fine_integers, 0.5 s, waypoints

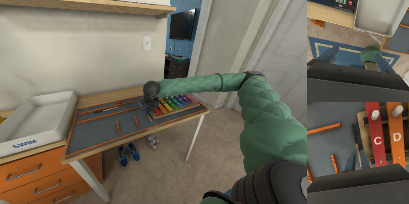R 624 -208 799, 34 0 -94, 2 -100 0, 16. L 590 485 1071, 0 0 -100, 0 -100 0, 110. Base. Head -24 34. Camera 140 -34 1225, 76 -34 -56, -40 -92 0
62369,-20794,79892,30930,355,5470,1570,59017,48502,107054,31406,7,-31,11000,0,0,0,-4142,5897

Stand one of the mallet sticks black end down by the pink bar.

62388,-20793,78366,30928,357,5477,1570,58997,48480,107075,31415,7,-16,11000,0,0,-4,-4139,5898
